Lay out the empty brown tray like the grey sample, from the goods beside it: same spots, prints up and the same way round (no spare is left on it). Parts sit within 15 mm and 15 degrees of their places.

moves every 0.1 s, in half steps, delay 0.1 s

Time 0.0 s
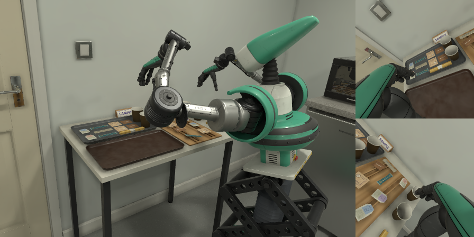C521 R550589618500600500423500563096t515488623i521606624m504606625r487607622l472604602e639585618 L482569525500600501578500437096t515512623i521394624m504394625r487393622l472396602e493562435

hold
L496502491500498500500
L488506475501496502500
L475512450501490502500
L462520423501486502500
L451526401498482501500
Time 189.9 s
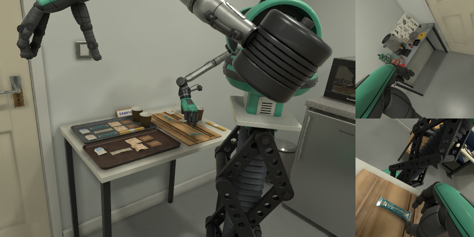C521 R527629572500600499545499410017t515525624i515570626m507543574r490540566l479539560e577531591 L446520383499600500599501513096t515512623i521394624m504394625r487393622l472396602e533511342

hold
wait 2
Rt499497500i503503500
hold
Ri504502500
Ri504501500
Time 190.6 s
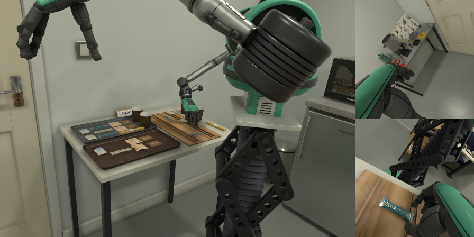C521 R528629572500600499545499410020t515523624i517572626m507543574r490540566l479539560e578530592 L446520383499600500599501513096t515512623i521394624m504394625r487393622l472396602e533511342

Rt500499500
Ri501500500
hold
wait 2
R512508493500506500500
R524520486499512498500
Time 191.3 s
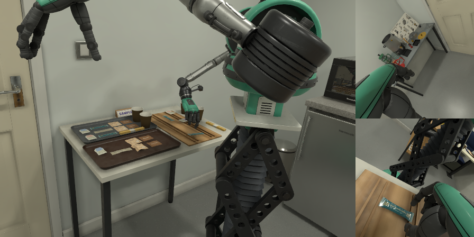C521 R528629572500600499545499411022t514521624i521572626m507543574r490540566l479539560e578530592 L446520383499600500599501513096t515512623i521394624m504394625r487393622l472396602e533511342

R523538488499516498500
R512550493500514500500
R506548498501510502500
R501536497
R500520500
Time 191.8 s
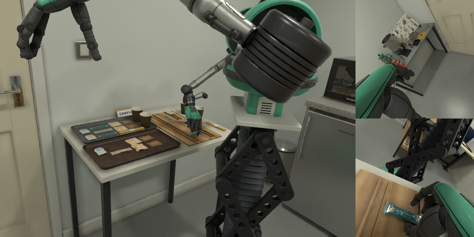C521 R532638570501600499535499406022t514521624i521572626m507543574r490540566l479539560e579534590 L446520383499600500599501513096t515512623i521394624m504394625r487393622l472396602e533511342

hold
Rt499499501
hold
Ri500501500
R502504499
R502500499
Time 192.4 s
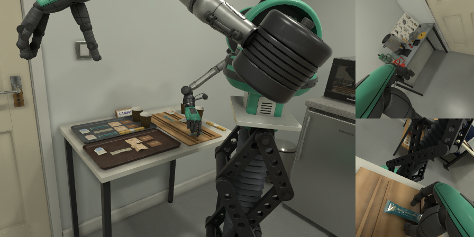C521 R532640570500600500534500406021t515522624i521572626m507543574r490540566l479539560e579535590 L446520382499600500599501513096t515512623i521394624m504394625r487393622l472396602e533511342

R500498500t499499501
R500498500
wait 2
Rt500503499i500497500
Rt501510499i501497500
Rt501511499
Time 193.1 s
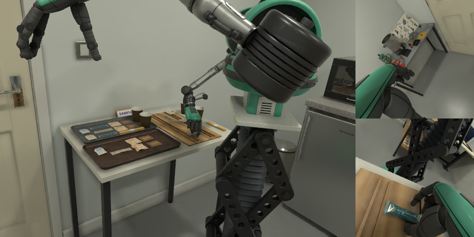C521 R532639570500600499535499406022t515521625i521573625m507543574r490540566l479539560e580535590 L446520382499600500599501513096t515512623i521394624m504394625r487393622l472396602e533511342

Ri501497500
hold
Rt500501500i500497500
Ri500497500
Ri499497500
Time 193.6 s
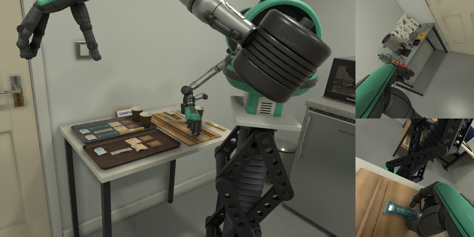C521 R532640570500600499535499406009t516532624i522568625m507543574r490540566l479539560e580535590 L446520383499600500599501513096t515512623i521394624m504394625r487393622l472396602e533511342

Ri499497500
hold
Ri500497500
Ri500497500
Ri500497500
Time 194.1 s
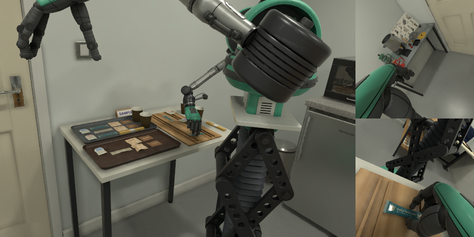C521 R532640570500600499535499406007t516532625i521564626m507543574r490540566l479539560e580535590 L446520383499600500599501513096t515512623i521394624m504394625r487393622l472396602e533511342

Rt501506499
Rt501503500
Rt500501500
Rt500498500
hold
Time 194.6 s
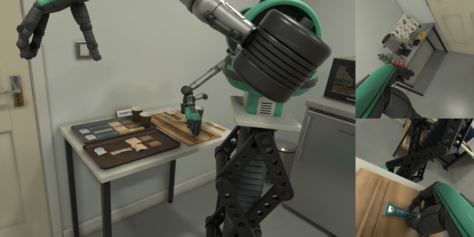C521 R532640570500600499535499406003t516535624i521561626m507543574r490540566l479539560e580535590 L446520383499600500599501513096t515512623i521394624m504394625r487393622l472396602e533511342

hold
hold
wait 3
R500498500
R500496500
R500494500
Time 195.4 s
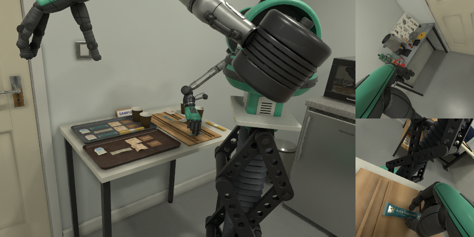C521 R532639570500600499535499406004t516533624i521561626m507543574r490540566l479539560e580535590 L446520383499600500599501513096t515512623i521394624m504394625r487393622l472396602e533511342

R500492500
R501486502
R501480502
R500474500
R500470500
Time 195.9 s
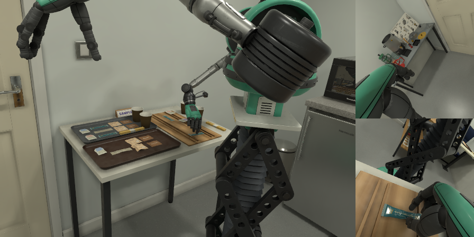C521 R532637570500600499535499406004t516533624i521561626m507543574r490540566l479539560e579532591 L446520383499600500599501513096t515512623i521394624m504394625r487393622l472396602e533511342

R500468500
R500468500
R500478500
R501492502499500498500
R500500500
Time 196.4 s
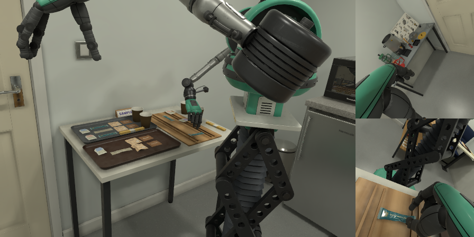C521 R532630570500600499535499406004t516533624i521561626m507543574r490540566l479539560e578524593 L446520383499600500599501513096t515512623i521394624m504394625r487393622l472396602e533511342

R500500500
hold
Rt500498501i500502501
Rt499489502i499513502
Rt499474503i497529502
Rt500466500i496535499
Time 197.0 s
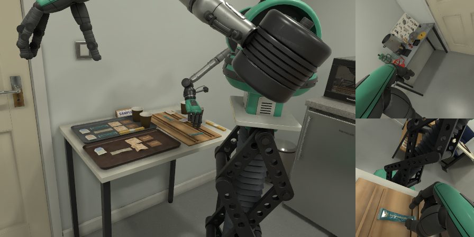C521 R532629570501600499535499406015t515527626i521569627m507543574r490540566l479539560e578524593 L446520383499600500599501513096t515512623i521394624m504394625r487393622l472396602e533511342

Rt500466496i495530495
Ri497517496
hold
hold
hold
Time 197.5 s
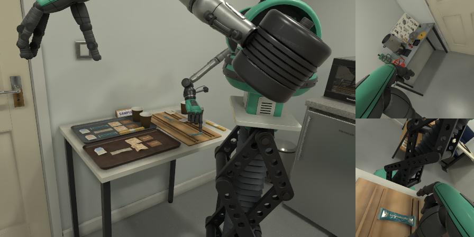C521 R532630570501600499535499406071t515488623i516606624m507543574r490540566l479539560e578524593 L446520383499600500599501513096t515512623i521394624m504394625r487393622l472396602e533511342

hold
R498494501500494500500t500509502i500491502
R497490503500486500500t500515502i500486502
R490490506500476500500t500515499i500484497
R487494510500470500500t500512495i500489493
R486502508500472500500t500510488i500490486
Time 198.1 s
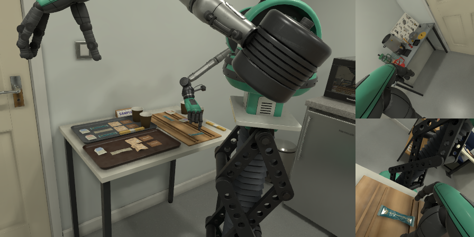C521 R531628570501600499545499411048t515503624i516588624m507543574r490540566l479539560e578526592 L446520383499600500599501513096t515512623i521394624m504394625r487393622l472396602e533511342

R491506506500478500500t501511484i501489485
R496506502t501510487i501489490
Rt500508494i500495498
Rt500505497i500498498m500500499r500500499l500500499
Rt500502499i500497499m499500500r500500501l501500500
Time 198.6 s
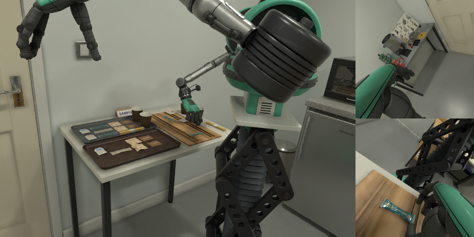C521 R529629572501600499556498417026t516518607i516574608m507543574r490540566l479539560e577532591 L446520383499600500599501513096t515512623i521394624m504394625r487393622l472396602e533511342

Rt500501499i501496498r500501500
Rt500507498i501491497m500500498r500501498l500501498
Rt500502500i500500501m501500500r500500499l500501500
R508504499t500503500i500497500m500500499
R521512498t500498501i499504502m500500501r500499501l500500501
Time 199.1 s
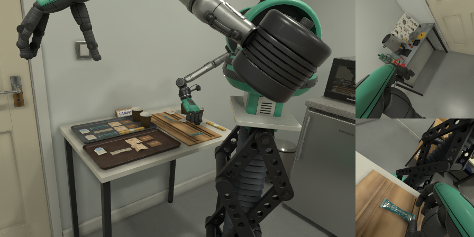C521 R529629571501600499556499417018t516524606i517569607m506543573r490541565l479540559e577532591 L446520383499600500599501513096t515512623i521394624m504394625r487393622l472396602e533511342

R524534497r500500501
R521556498
R512562497501502502500
R504552498
R502540499
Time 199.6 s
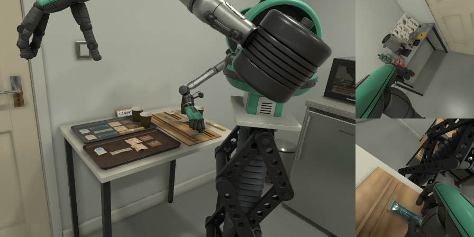C521 R534639571501600499555499417020t516522606i517572608m506543574r490540566l478539559e579537589 L446520383499600500599501513096t515512623i521394624m504394625r487393622l472396602e533511342

R500530500
R500518500
hold
hold
hold
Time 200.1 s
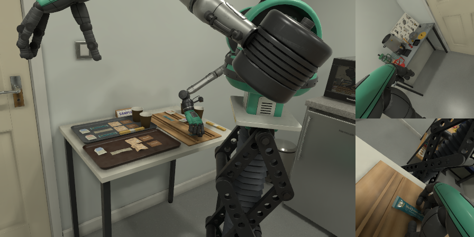C521 R534645571500600499555499417020t516522606i517571607m506543574r490540566l478539559e578543587 L446520382499600500599501513096t515512623i521394624m504394625r487393622l472396602e533511342

R500502500t501500501
R500500500
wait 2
Rt501505500i501495500
Rt500511500i501489500
Rt500511500i501488500
Rt500508500i500495500
Rt500501500
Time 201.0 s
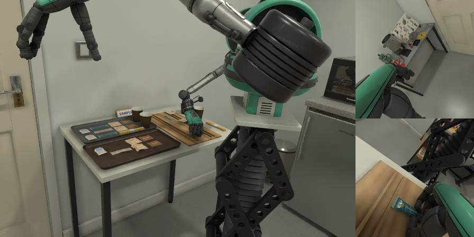C521 R534645571500600500555500417006t517532606i518561608m506543574r490540566l478539559e578543587 L446520382499600500599501513096t515512623i521394624m504394625r487393622l472396602e533511342

Rt500495500i500499500m500500499r500500499l501500499
Rt500495500i500498500m500500497r500500497l501500498
Rt500497500i500497500
R501500502m500500497l500500498
Ri500498500r500501498
Rt500501500i500498500
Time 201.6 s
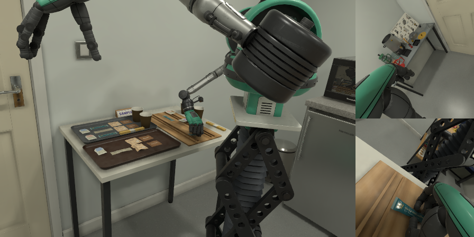C521 R534645571500600499555499417007t517529606i518559607m506543571r490540563l479540557e578543587 L446520382499600500599501513096t515512623i521394624m504394625r487393622l472396602e533511342

hold
Rt501501500
R500498500t501501500i500498500
R500496500
R500494500t500501500
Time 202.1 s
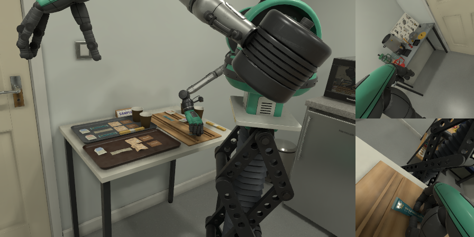C521 R534645571500600500555499417005t518530606i518557608m506543570r490541562l479540556e578542587 L446520382499600500599501513096t515512623i521394624m504394625r487393622l472396602e533511342

R500490500t500502499i500498499
R500486500
R500480500t500501500
R500474500t500501500
R500470500i500499500
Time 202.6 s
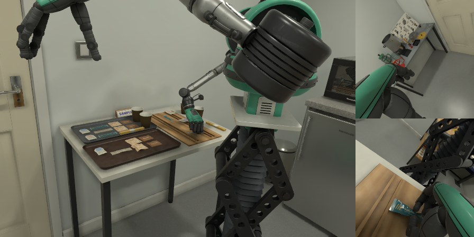C521 R534641571500600500555500417002t518532606i519555607m506543570r490541562l479540556e579540588 L446520383499600500599501513096t515512623i521394624m504394625r487393622l472396602e533511342

R502468499
R500470500
R500480500m500500501r500500501
hold
Rm500500502l500500501
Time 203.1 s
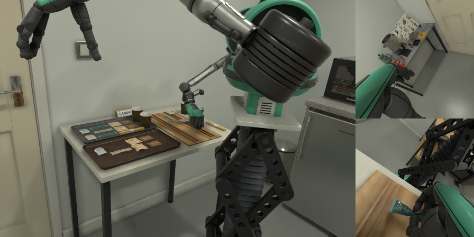C521 R534635571500600500555500417001t518533606i519555607m506543570r490541562l479540556e579533590 L446520383499600500599501513096t515512623i521394624m504394625r487393622l472396602e533511342

Rr500500501
hold
hold
Rt500499500r500499501l500500501
R497496497500504500500m500501501
R488486492500510500500
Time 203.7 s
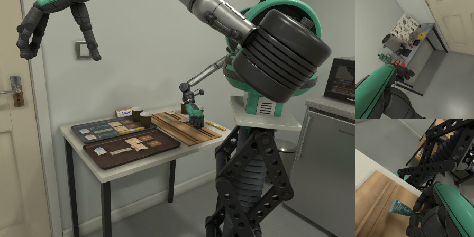C521 R534635571500600499555499417001t518533606i519555607m506543571r490541564l479540558e579533590 L446520383499600500599501513096t515512623i521394624m504394625r487393622l472396602e533511342

R474480478500522500500
R455480462500536500500
R440484449502552499500
R431490442503564501500
R428494441503574501500e499506498
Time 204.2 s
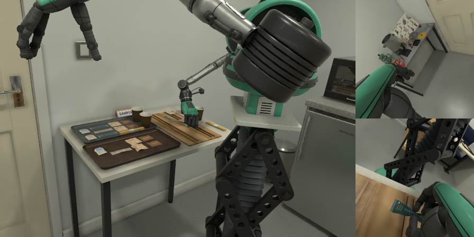C521 R526631564500600500534500406003t518532606i519555607m507544572r490540564l478540558e579533590 L446520383499600500599501513096t515512623i521394624m504394625r487393622l472396602e533511342

R428496441503578501500e499504498
R429498442503580501500
R434500445504582498500
R438500448504582498500
R441498451502580499500
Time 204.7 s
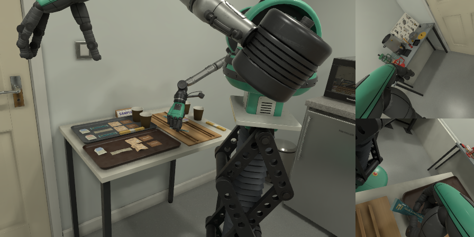C521 R510630551501600503475503403003t518532606i519555607m507544572r490540564l478540558e579535590 L446520383499600500599501513096t515512623i521394624m504394625r487393622l472396602e533511342

R441498451503576501500e513548478
R442500448502576499500e524580458
R441500451502580499500e528604437
R437498452504584498500e521618414
R436498453504586498500
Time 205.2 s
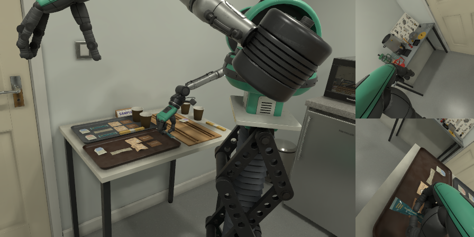C521 R494630537505600502416505446003t518532606i519555607m507544572r490540564l478540558e582550582 L446520383499600500599501513096t515512623i521394624m504394625r487393622l472396602e533511342

R435498451504586498500
R435500451504584498500
R432502450503584497500
R431504448503582497500
R430508444501580497500e420544371
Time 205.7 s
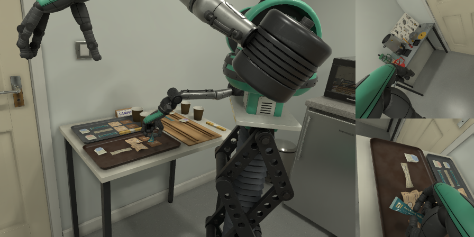C521 R480630526507600498401508509003t518532606i519555607m507544572r490540564l478540558e578577552 L446520383499600500599501513096t515512623i521394624m504394625r487393622l472396602e533511342

R429512442501578497500e400520402
R428520439500576496500e383498431
R432530444501568497500e379484447
R445540455502554499500e400476461
R465548473500540500500e427478475
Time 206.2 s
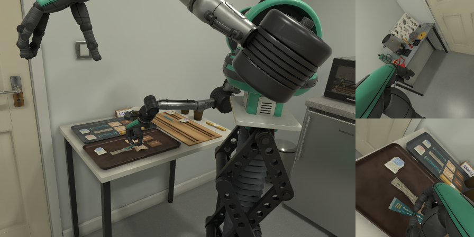C521 R460635510507599492433511573003t518532606i519555607m507544572r490540564l478540558e553581529 L446520382499600500599501513096t515512623i521394624m504394625r487393622l472396602e533511342

R484542487500522500500e460486486
R497534497e484494493
R500518500
R500506500
hold
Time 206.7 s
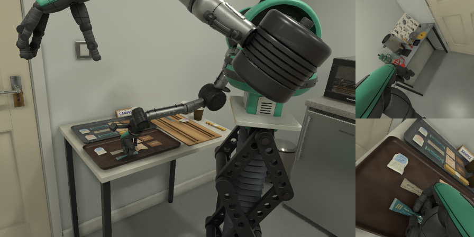C521 R456645506506599492448510584003t518532606i519555607m507544572r490540564l478540558e543578525 L446520383499600500599501513096t515512623i521394624m504394625r487393622l472396602e533511342

hold
hold
Rt500500501i500501501m500500501r500500501
Rt500497501i499507501l501500501
Rt499494500i498512500m500500502r500500501
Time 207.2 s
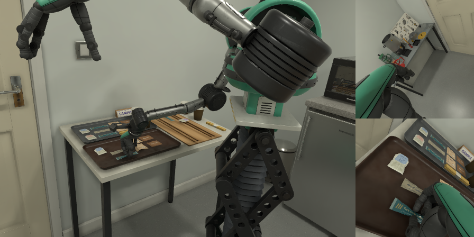C521 R456645506506599491447510584003t518532606i519555608m507544573r490540565l478540558e543578524 L446520382499600500599501513096t515512623i521394624m504394625r487393622l472396602e533511342

Rt499494500i498512499r500500501
Ri499507500
hold
Ri500501500
R500498500
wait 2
R500496500
